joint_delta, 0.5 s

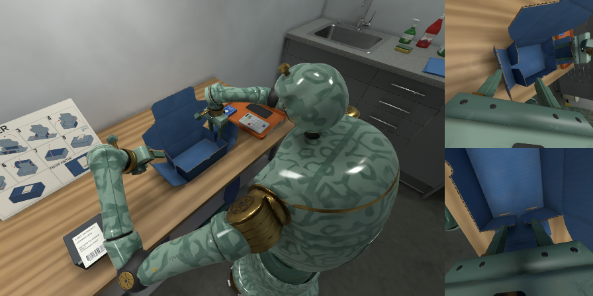R joints 88 17 -69 92 124 -135 31, 529 -58 888, 1 0 -100, 100 -2 1, 50. L joints 57 53 -18 106 133 -111 48, 527 264 972, 21 -63 -74, -48 -73 48, 70. Torso joints 216. Base. Camera 30 428 1551, 46 -49 -74, -72 -69 1

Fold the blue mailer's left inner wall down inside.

R486498501493487503491501 L366524606410448601476500 B500500500
